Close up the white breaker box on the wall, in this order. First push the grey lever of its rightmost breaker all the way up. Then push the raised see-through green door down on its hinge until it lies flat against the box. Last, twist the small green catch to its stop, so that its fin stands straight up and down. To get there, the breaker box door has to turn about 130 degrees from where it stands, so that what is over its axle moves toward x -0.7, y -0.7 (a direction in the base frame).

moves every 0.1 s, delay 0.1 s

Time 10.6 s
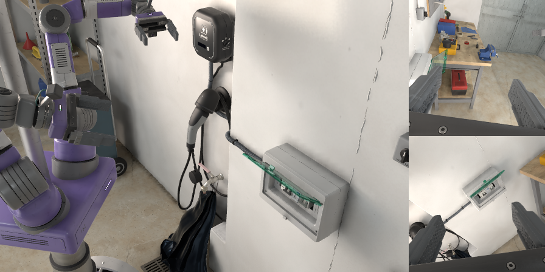C534 R450629456587536533522531408094e343614486 L468624577540522411409500459094e378615594

hold
R500502500 L500502500
R500508500e500508500 L500508500e500508500
R500515500e500516500 L500515500e500516500
R500521500e500521500 L500521500e500521500
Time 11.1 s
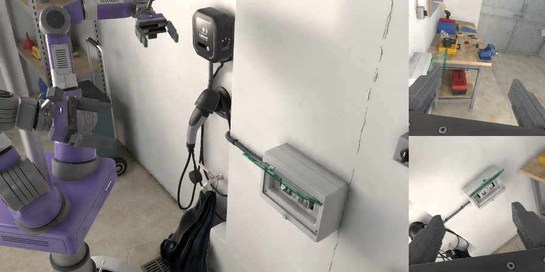C534 R449632456587536533522531408094e343615486 L468627577540522411409500459094e378616594

R500525500e499521500 L500525500e500521500
R500525500e499521500 L500525500e500521500
R500521500e500521500 L500521500e500521500
R500521500e500521500 L500521500e500521500
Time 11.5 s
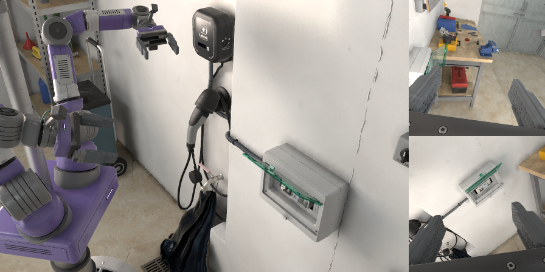C534 R450642456587536533522531408094e343624486 L468637577540521411409500459094e378626594

R500521500e500521500 L500521500e500521500
R500521500e500521500 L500521500e500521500
R500521500e500521500 L500521500e500521500
R500521500e500521500 L500520500e500521500
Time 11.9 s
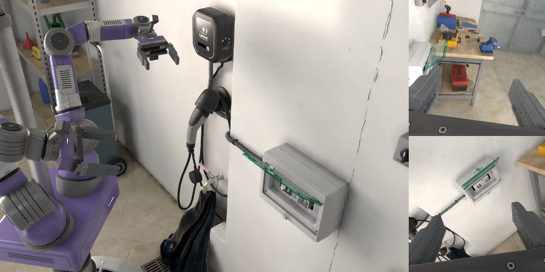C534 R450651456587536533522531408094e343634486 L468647577540521411409500459094e378635594

R500519500e500521500 L500519500e500521500
R500515500e501520500 L500515500e501521500
R500509500e501514501 L500509500e501514500
hold
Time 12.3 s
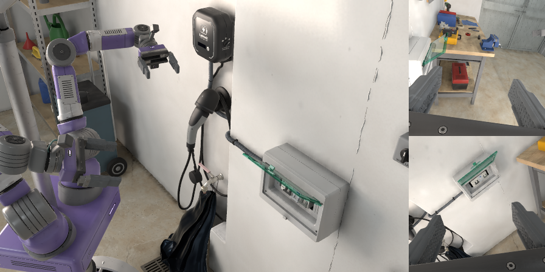C534 R449659456587536534522531408094e343643486 L468654577540522411409500459094e378644594

L500500500
hold
hold
hold
R508505502499499501500
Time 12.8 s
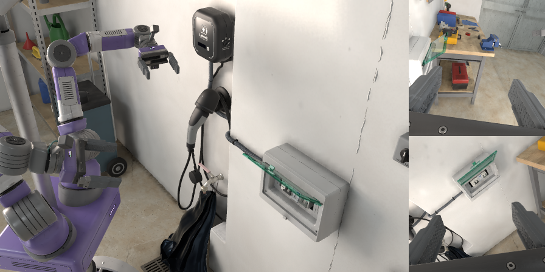C534 R449659456587536533522531408094e343644486 L468654577540522411409500459094e378645594

R519511503498498502500
R532518504496497504500
R542523505494496506500
R547526507493496506500
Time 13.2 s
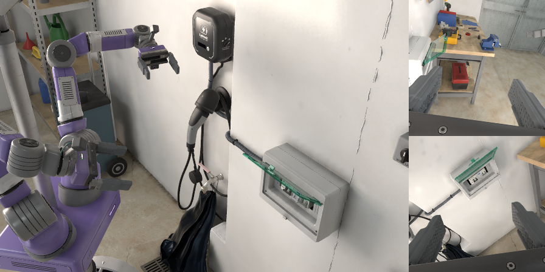C534 R457663457585540535524529407094e348641482 L468654577540521411409500459094e378645594

R548527508493496505500
R546529508494495503500
R546530508495495500500
R545531509495495498500
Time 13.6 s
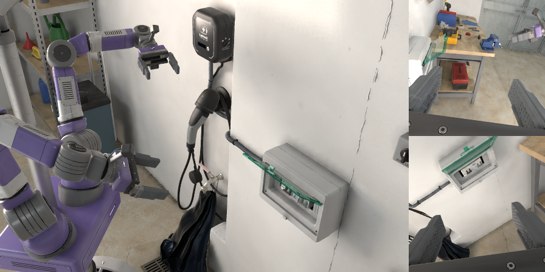C534 R478675461579550536529522407094e363636467 L468654577540521411409500459094e378645594

R544532511496494496500
R544532512496494494500
R544532513497495493500
R544531514497495493500
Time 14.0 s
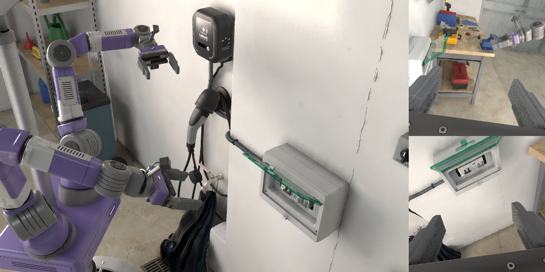C534 R497689465578548540538514409094e380638445 L468654577540521411409500459094e378645594

R545529516497495493500
R546528517498496492500
R546527517499497491500
R546526517500498491500
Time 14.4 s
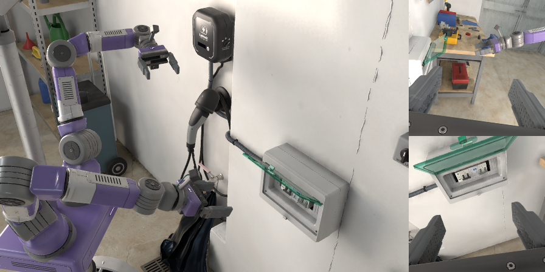C534 R516702472579542544546506411094e402652426 L468654577540522411409500459094e378645594

R546525518502498490500e552570471
R544524519504499487500e549581477
R542523518506501485500e545588486
R538520517507503484500e537592495
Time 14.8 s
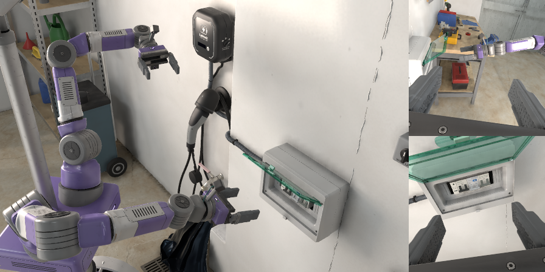C534 R536713480583528548549501413094e425681414 L468654577540522411409500459094e378646594

R532517516507505484500
R523513512506506487500
R515509508505505491500
R508504505503502495500
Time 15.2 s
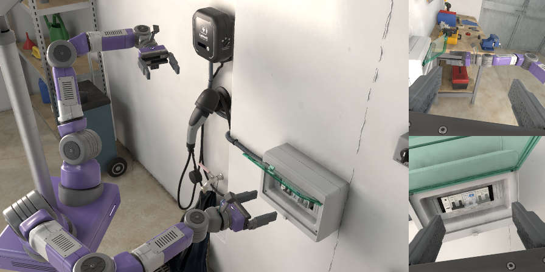C534 R550720487590505544544500410094e438716415 L468654577540522411409500459094e378645594

hold
R500500501500500499500
hold
hold
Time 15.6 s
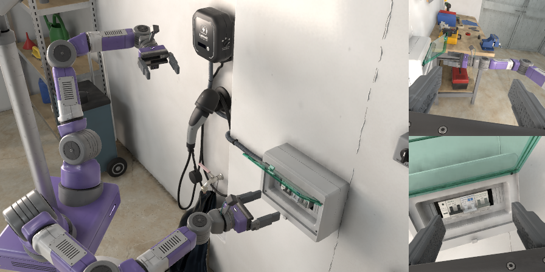C534 R552721488591500542542500409094e439724418 L468654577540522411409500459094e378645594

R508504502500500500460
R516508505500500500460
R525514508500500500460
R530518509
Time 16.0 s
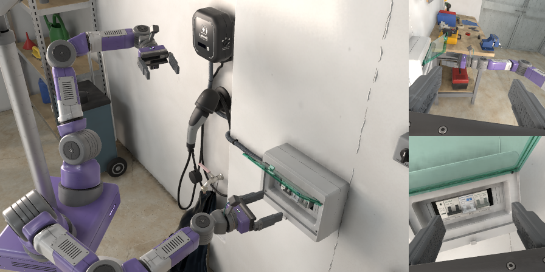C534 R555723489591500542542500409094e441726421 L468654577540522411409500459094e378645594

R532521509
R532521508500501500460
R529518508500501500460
R525514508500500500460
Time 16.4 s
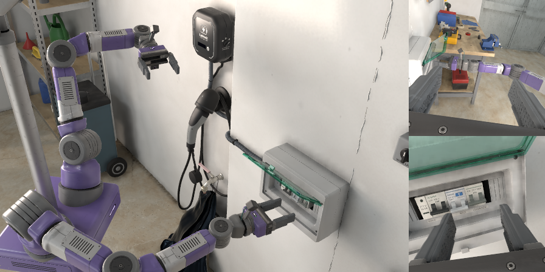C534 R569731493591500542542500409056e449732434 L468654577540522411409500459094e378645594

R520509508500500500460
R516505508
R512501507
R509500506
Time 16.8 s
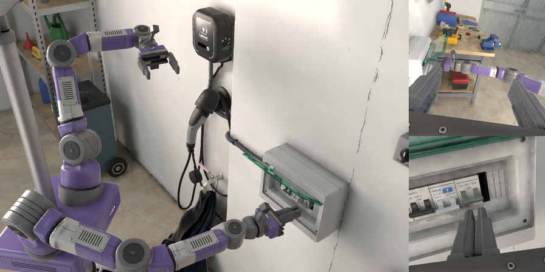C534 R578736497591500542542500409000e454733447 L468654577540522411409500459094e378645594

R506500504
R504500503
R502499502
R501497500
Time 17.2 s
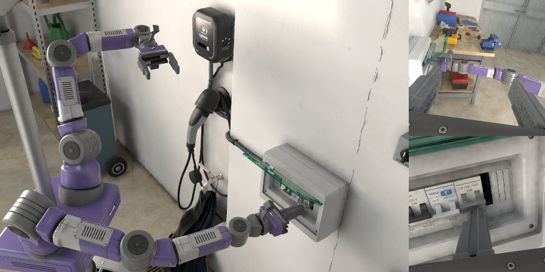C534 R581736499591500542542500409000e456732453 L468654577540522411409500459094e378645594

R500494500
R499492500
R499489500500500500500
R499486500
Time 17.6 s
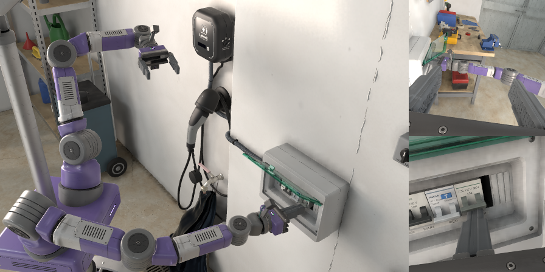C534 R581735499591501542542500409000e456731453 L468654577540522411409500459094e378645594

R499484500
R499483500
hold
hold
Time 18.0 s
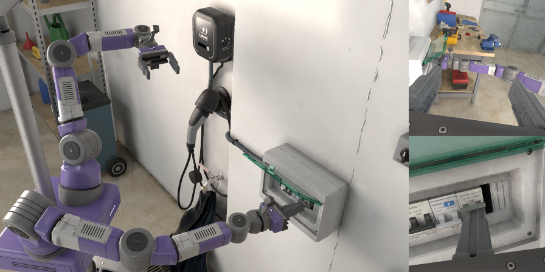C534 R580731498591501542542500409000e456728451 L468654577540522411409500459094e378645594

hold
hold
R493497496
R484493491500500500500
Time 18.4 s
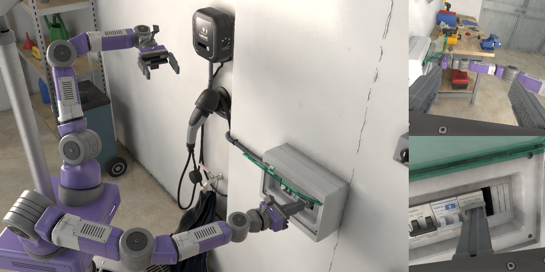C534 R580731498591501542542500409000e456728451 L468654577540522411409500459094e378645594

R474484482498500504500
R467477478496500508500
R467472476493500511500
R468470477490499512500
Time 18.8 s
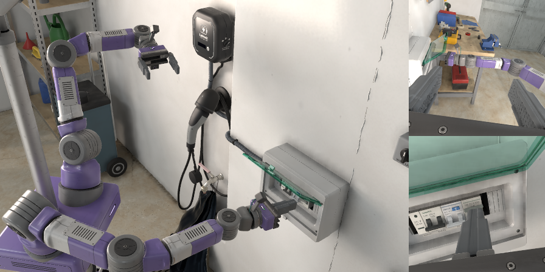C534 R570724492591506542542500409000e450717434 L468654577540522411409500459094e378645594

R469466477486498511500
R470464478484497509500
R473459480484497508500
R477457482485497508500e468429543
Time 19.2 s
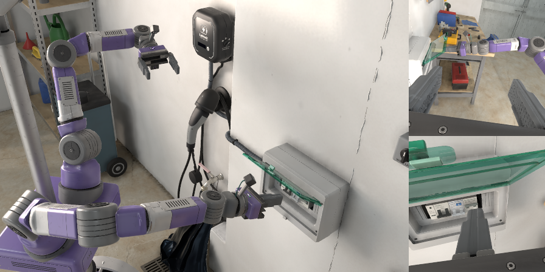C534 R557710483587527541545489411000e438678431 L468654577540521411409500459094e378645594

R484451488485496508500e476450546
R492451494485495509500e489471543
R504459502486496508500
R515471509488496507500
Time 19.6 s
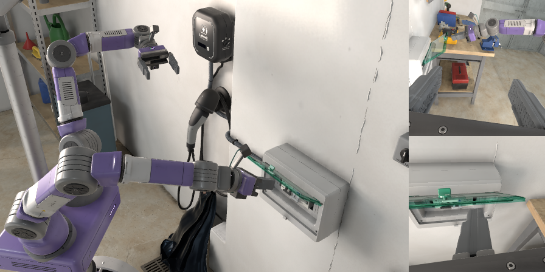C534 R549690478580546538553476419000e428655448 L468654577540522411409500459094e378646594

R521486514490496506500
R525504517490496503500
R523519516491495500500
R511527509493495498500
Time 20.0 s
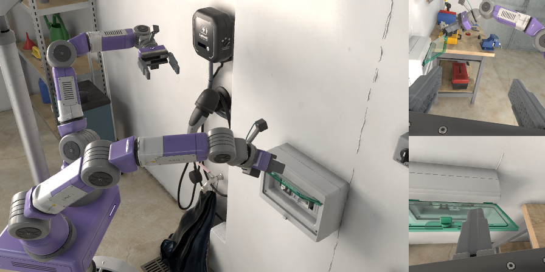C534 R557683483574558534560467427000e441664462 L468654577540522411409500459094e378645594

R499530497494495496500
R488530489493493495500
R486538488491492495500
R489543490490492494500
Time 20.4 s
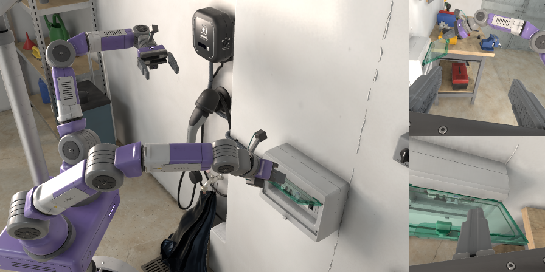C534 R557695484574558534564457436000e440664460 L467654577540521411409500459094e378645594

R492544494490491493500
R495541497490490491500
R501541501491490490518
R508541506493490488500
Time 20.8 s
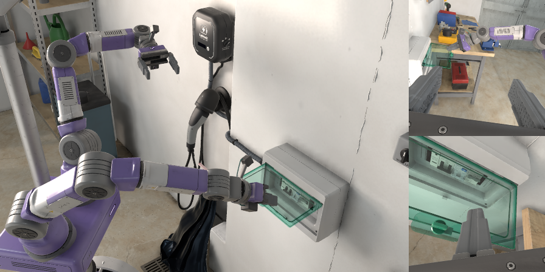C534 R554713481575556536566441453000e438664450 L468654577540521411409500459094e378645594

R513538509494490486500
R517533512494491485500
R520528515494491484500
R523525518495491484500
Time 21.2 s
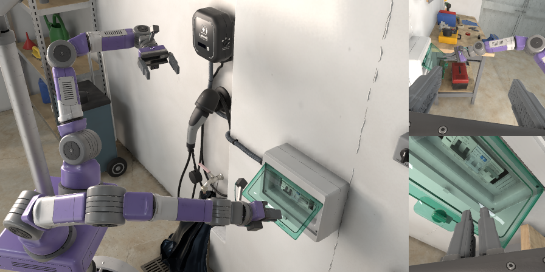C534 R559730484580544541558425469017e444680439 L468654577540522411409500459094e378645594

R523521517495492485500
R521515514496494487500
R517511511497495489500
R513508508498496491500
